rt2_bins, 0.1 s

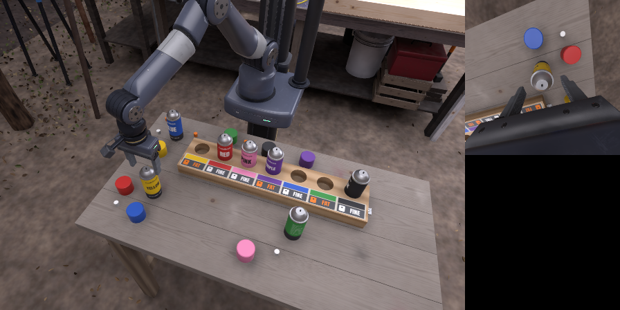R 602 -168 144, 0 0 -100, 1 -100 0, 74. Base. Camera 1019 262 820, -62 -23 -75, -37 93 2

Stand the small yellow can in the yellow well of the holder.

0 128 128 126 128 128 128 83 128 128 128
